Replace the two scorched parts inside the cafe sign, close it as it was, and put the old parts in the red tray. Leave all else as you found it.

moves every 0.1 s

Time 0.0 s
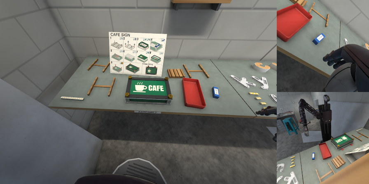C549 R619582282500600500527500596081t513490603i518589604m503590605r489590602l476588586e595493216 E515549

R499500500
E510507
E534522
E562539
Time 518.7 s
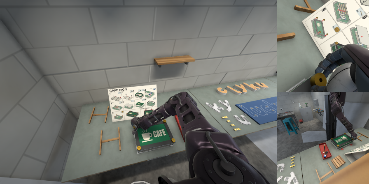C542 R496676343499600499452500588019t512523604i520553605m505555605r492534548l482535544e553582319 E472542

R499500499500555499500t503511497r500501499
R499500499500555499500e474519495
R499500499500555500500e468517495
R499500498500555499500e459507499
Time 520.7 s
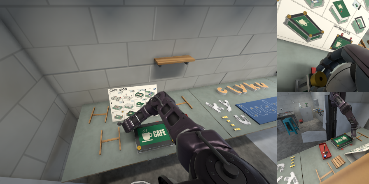C542 R497676343500600499545501590027t514519604i520560606m506558605r491535550l481534546e534582321 E472542

R499499499501439501500r501499503l501499503e555503495
R500499500501439501500e546495496
R500499500501439501500r500500502
R500500500500439500500
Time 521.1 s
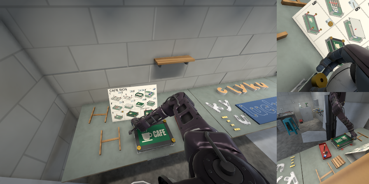C542 R496675343500600500448500586028t513519604i520560606m506559606r492533554l482532549e552581320 E472542

R501500500500439500500r499500501
R501500501500441500500t500505500i500494500m500494500r500500502l500500501
R501500500500442500500
R501500500500447500500t500499500i500494500m500494500
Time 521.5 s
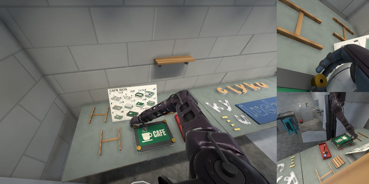C542 R496676342500600500403500526024t513520604i520557606m506557606r492533555l482532550e553579320 E472542

R501499501500464500500i500493500m500499500
Ri500494500m500500499
R500500499500516500500t500506499i499498499m500497498r500500499
R500500499500539500500t500510498i498496498m500494498r500500498l500501498
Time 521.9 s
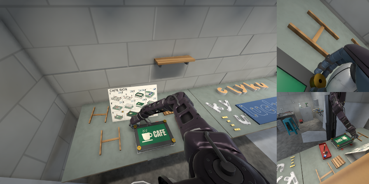C542 R496676342500600500400500493022t513519604i521551606m506554605r492533556l482532550e552581319 E472542

R501499499500546500500i499498499m500495499r500500497l501500498
R500499500500543500500i499496499
R500499500500543500500i499494498m499493497r500500497l501500498
R500499500500545500500t502509498m499492497
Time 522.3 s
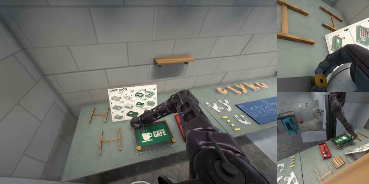C542 R496676343500600500412500548020t512522604i520553606m506555606r492533553l483533548e555579320 E472542

R500500500500550500500t502511498m499492497r500500498l500500498
R501500499500554499500i499494498r499500498l500500498
R501499498500556499500r499500498e481519496
R501500498500557499500m500492497r500500498l500500498e472516498
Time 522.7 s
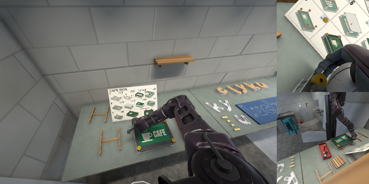C542 R496676343499600499478501598019t514523604i521553606m505555606r492533550l482533546e551585318 E472542

R500500498501557499500
R500500498500558499500e461513497
R500500497500557499500t499510497m500491496r500501499l500501499e455502500
R500500497500557499500e448492502
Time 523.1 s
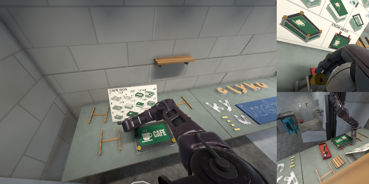C542 R496676343499600499549501587019t514523604i521553606m505555606r492533549l482533544e535590317 E472542

R500500497500557499500e448490500
R500499497500558499500e452493495
R499499498500557499500t500509498m499493499r499501499l500501499e456499490
R498499500501553500500t501507498i499496499m499497499e461503486
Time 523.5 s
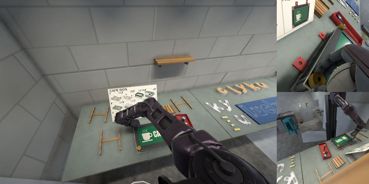C542 R497676342501600499599499512013t511525604i520550605m506551604r492534548l482534543e516587316 E472542

R497498501501536501500t502502500i500501500m500501500r500500501l500500501
R497499501501519501500t502498500i500503500m501504500r501499501l500499501
R499499501501508500500t502496500i500504500m501505500
Rt502495500i500503500m501505500
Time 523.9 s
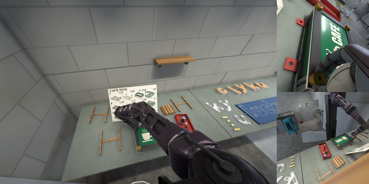C542 R497676343500600500597500475019t512523604i521554605m506554605r492534549l482534544e509589312 E472542

R499499500500500500500t501497500
R499499499m500502500
Rt500501500
R500499499500495500500e499494503
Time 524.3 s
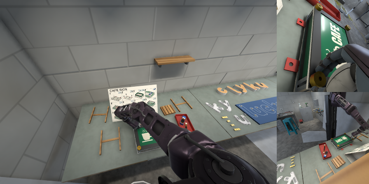C542 R497676343500600500597500475024t513520604i521556605m506558605r492534549l482534544e509589312 E472542

R500499499500475500500
R500499499500455500500e516480517
R500499498500445500500e523482517
R500499498500441500500e530488514
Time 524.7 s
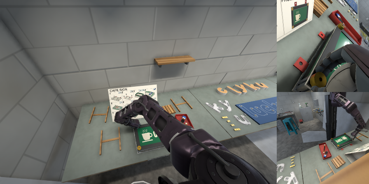C542 R497676343500600500596500530024t513521604i521556605m506558605r492534549l482534544e514582317 E472542

R500499498500440500500t500501500e537495512
R499500498500440501500e547502508
R499500498500440501500e556508503
R499499499500439501500e561510498
